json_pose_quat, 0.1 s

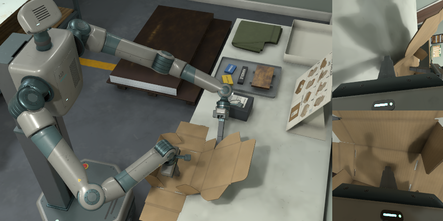R 618 -98 816, 11 28 -95, -6 -96 -29, 0. L 779 119 823, 6 -77 -64, -8 -64 76, 0. Base. Camera 897 -1121 2290, -21 68 -71, 97 26 -4
{"right": {"position": [0.618, -0.098, 0.816], "rotation": [0.143, -0.988, 0.036, -0.050], "gripper": 0.000}, "left": {"position": [0.779, 0.119, 0.823], "rotation": [0.422, 0.905, -0.024, 0.042], "gripper": 0.000}, "base": [0.000, 0.000, 0.000]}

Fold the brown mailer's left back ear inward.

{"right": {"position": [0.617, -0.099, 0.802], "rotation": [0.139, -0.988, 0.035, -0.052]}, "left": {"position": [0.748, 0.120, 0.833], "rotation": [0.434, 0.900, -0.029, 0.031]}}
